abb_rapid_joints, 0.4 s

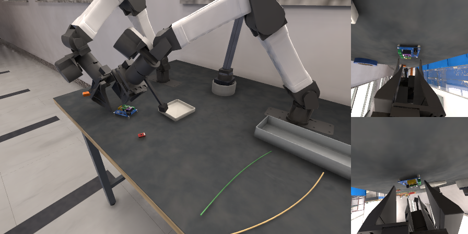R joints -7 25 102 70 46 -112, 383 -247 27, -12 72 -69, -99 -16 1, 70. L joints 52 40 76 20 67 -28, 374 -184 59, 9 -75 -66, 100 4 9, 31. Camera 718 297 360, -65 -52 -55, -61 79 -2
T_ROB_R: MoveAbsJ [-6.6,24.7,102.0,69.7,45.6,-112.1], vmax, fine, tool0;
T_ROB_R: g_MoveTo 70.0;
T_ROB_L: MoveAbsJ [52.3,39.5,76.1,19.8,67.1,-28.1], vmax, fine, tool0;
T_ROB_L: g_MoveTo 31.0;

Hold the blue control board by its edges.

T_ROB_R: MoveAbsJ [-6.5,25.8,103.6,67.1,45.5,-112.2], vmax, fine, tool0;
T_ROB_R: g_MoveTo 62.0;
T_ROB_L: MoveAbsJ [52.4,39.5,76.1,19.8,67.2,-28.1], vmax, fine, tool0;
